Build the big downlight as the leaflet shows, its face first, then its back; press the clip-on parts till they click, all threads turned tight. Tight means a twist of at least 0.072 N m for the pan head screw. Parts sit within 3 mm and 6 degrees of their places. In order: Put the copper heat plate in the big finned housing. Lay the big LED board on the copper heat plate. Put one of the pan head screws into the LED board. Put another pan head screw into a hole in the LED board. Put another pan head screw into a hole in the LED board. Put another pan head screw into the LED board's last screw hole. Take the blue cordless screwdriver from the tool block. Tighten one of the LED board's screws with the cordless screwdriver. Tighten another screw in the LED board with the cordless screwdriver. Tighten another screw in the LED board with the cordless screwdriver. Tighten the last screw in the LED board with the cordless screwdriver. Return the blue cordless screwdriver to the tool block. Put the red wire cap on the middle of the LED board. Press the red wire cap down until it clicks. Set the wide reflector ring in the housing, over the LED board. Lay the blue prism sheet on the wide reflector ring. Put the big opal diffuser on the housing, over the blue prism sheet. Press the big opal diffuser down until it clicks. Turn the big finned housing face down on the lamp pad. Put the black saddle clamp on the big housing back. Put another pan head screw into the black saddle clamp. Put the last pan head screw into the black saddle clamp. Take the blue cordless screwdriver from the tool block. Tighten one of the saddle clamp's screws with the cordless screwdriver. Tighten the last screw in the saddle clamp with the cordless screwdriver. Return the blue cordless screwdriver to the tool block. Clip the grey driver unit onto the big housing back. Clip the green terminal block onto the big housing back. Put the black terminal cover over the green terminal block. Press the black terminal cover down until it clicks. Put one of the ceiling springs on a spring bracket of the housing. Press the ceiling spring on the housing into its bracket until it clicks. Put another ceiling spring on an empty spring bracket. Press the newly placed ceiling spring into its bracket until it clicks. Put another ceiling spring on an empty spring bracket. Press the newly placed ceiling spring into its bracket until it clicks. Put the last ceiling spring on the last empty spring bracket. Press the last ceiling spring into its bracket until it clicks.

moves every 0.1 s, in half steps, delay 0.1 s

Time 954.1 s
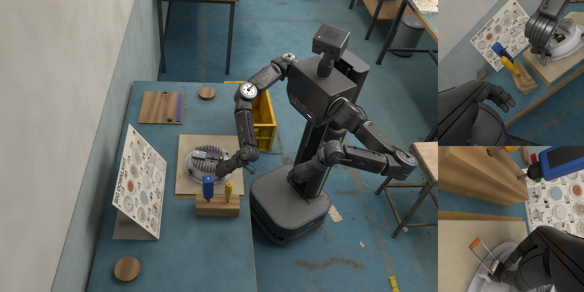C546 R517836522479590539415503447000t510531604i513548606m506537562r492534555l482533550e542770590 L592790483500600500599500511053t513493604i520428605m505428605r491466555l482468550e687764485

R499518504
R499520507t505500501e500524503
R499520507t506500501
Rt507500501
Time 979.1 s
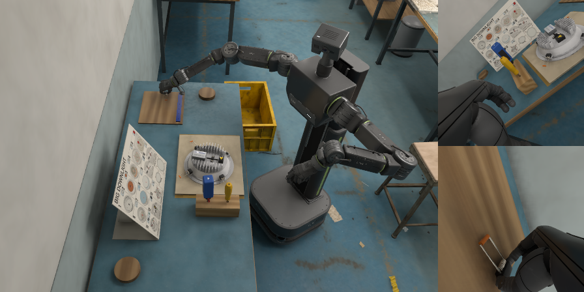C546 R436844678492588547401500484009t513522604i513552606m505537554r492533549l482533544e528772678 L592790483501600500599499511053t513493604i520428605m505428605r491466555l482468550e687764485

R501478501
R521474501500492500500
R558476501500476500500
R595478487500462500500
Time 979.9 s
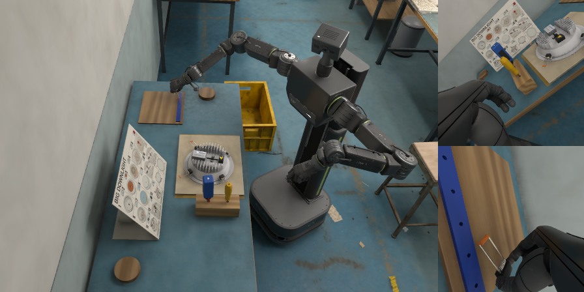C546 R455838672479588543410499457010t513522604i513552606m505538553r491535547l482535543e544766700 L592790483500600500599500511053t513493604i520428605m505428605r491466555l482468550e687764485

R610492404499450499500
R607492401499450499500
R604494398499450499500
R600494394499450499500
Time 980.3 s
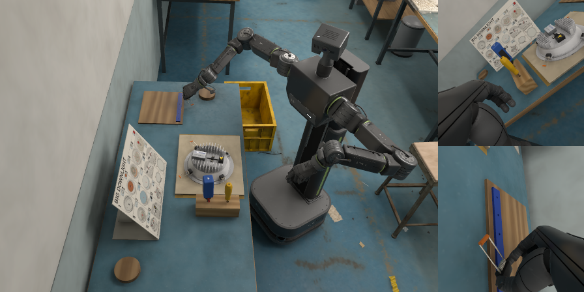C546 R473837655468588536425499434010t513522604i513552606m505538553r491535547l482535542e551767706 L592790483501600500599499511053t513493604i520428605m505428605r491466555l482468550e687764485

R596496392500450497500
R593496390499450499500
R590496390499450499500
R589496388499450499500
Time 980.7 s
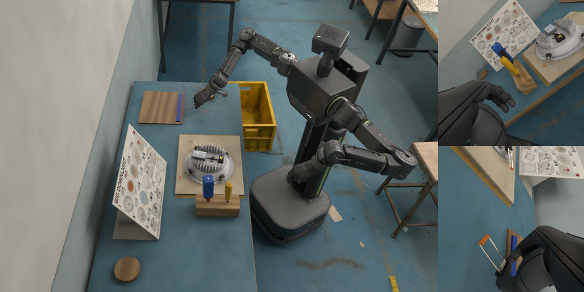C546 R488836637459588525447500415010t513522604i513552606m505538553r491535547l482535542e551767705 L592790483501600500599499511053t513493604i520428605m505428605r491466555l482468550e687764485

R586496385499450499500
R583498382500450497500e449498458
R580498382499450499500e442494448
R576496381500450500500
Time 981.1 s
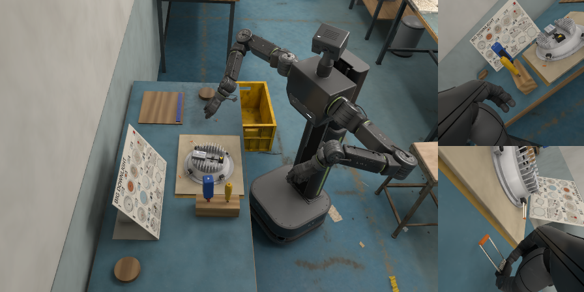C546 R502836617454588513473500404010t513522604i513552606m505538553r491535547l482535542e544767699 L592790483501600500599499511053t513493604i520428605m505428605r491466555l482468550e687763485

R575496380500450500500
R570496378500450500500t500513497r500501500
R566496377499450499500
R562496375499450499500e436490397
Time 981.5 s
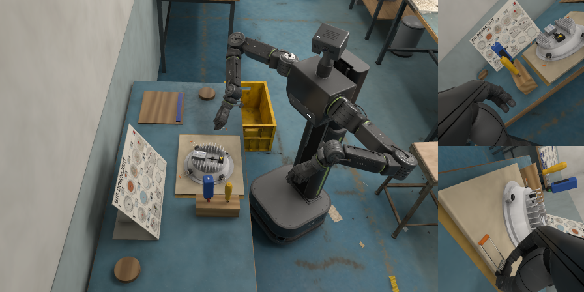C546 R514835596452588500502501400010t513522604i513551606m505538553r492535547l482535542e532766686 L592790483501600500599499511053t513493604i520428605m505428605r491466555l482468550e687764485

R556496373499450499500t501515496e439482383
R548496375499450499500
R535496383500450500500
R525496401499450499500
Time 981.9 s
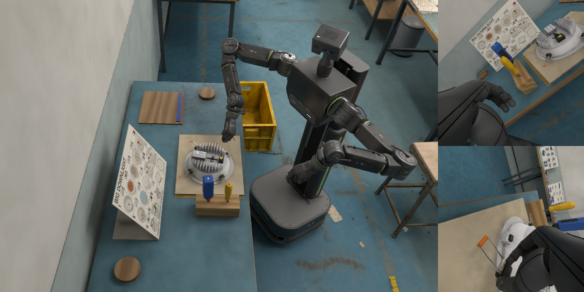C546 R523835574455588486530500405010t512522604i513551605m505538553r492536547l482535542e523763666 L592790483501600500599499511053t513493604i520428605m505428605r491466555l482468550e687764485

R514496424499450499500
R504496453497460500500
R499494476
R499496493
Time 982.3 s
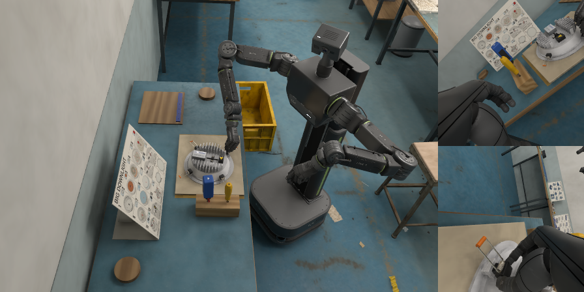C546 R525835561461588475554500416010t512522604i513551605m505538553r492536547l482535542e521754652 L592790483501600500599499511053t513493604i520428605m505428605r491466555l482468550e687764485

hold
hold
hold
hold
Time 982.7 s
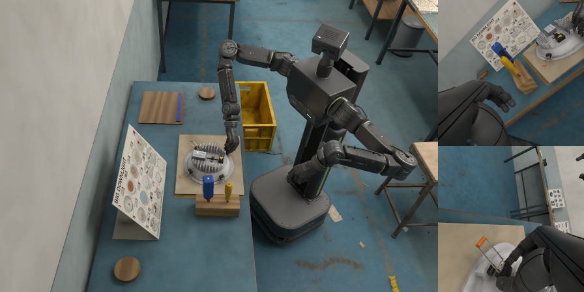C546 R525834560461588473556500417010t512522604i513551605m505538553r492536547l482535542e521753651 L592790483500600500599500511053t513493604i520428605m505428605r491466555l482468550e687764485

hold
hold
R501500504
hold
hold
R500498503
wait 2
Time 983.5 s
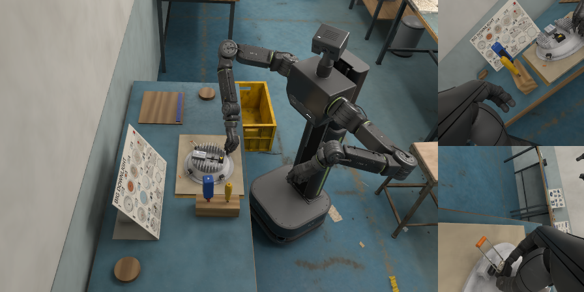C546 R525835561461588473556500417010t512522604i513551605m505538553r492536547l482535542e521753652 L592790483500600500599500511053t513493604i520428605m505428605r491466555l482468550e687764485

R501502501501500499500
R501504501503502497500
R501504501504504496500
R503504503504504493500t502515496i502487496
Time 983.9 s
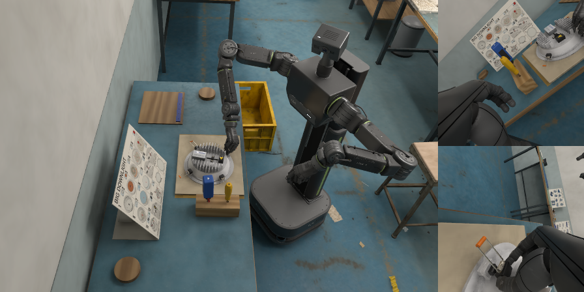C546 R525835561462589475556500417010t512522604i513551605m505538553r492536547l482535542e521752651 L592790483500600500599500511053t513493604i520428605m505428605r491466555l482468550e687764485

hold
hold
R501500501
hold
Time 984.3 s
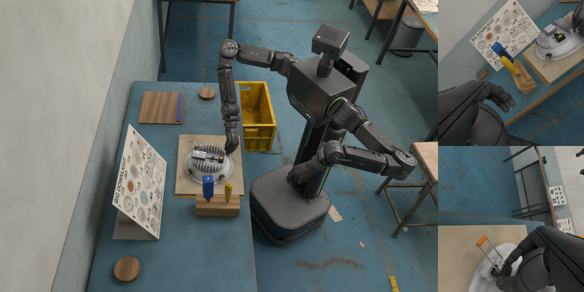C546 R525836561464590477554500416010t513523604i513552606m505538553r492536547l482535542e521751649 L592790483500600500599500511053t513493604i520428605m505428605r491466555l482468550e687764485

hold
R501500501t503521493i504479491l500500501
R501502501t504528488i506472486
R501506501t504529488
R501508501t504530488i506471486
